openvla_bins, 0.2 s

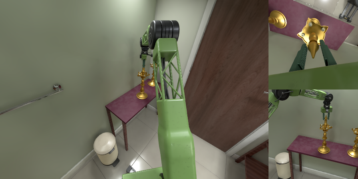R 104 -250 1029, 0 81 58, -15 58 -80, 41. Base. Head -9 35. Camera 1504, 0 -81 -58

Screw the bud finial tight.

128 124 125 128 128 128 100 128 128 128 128 128
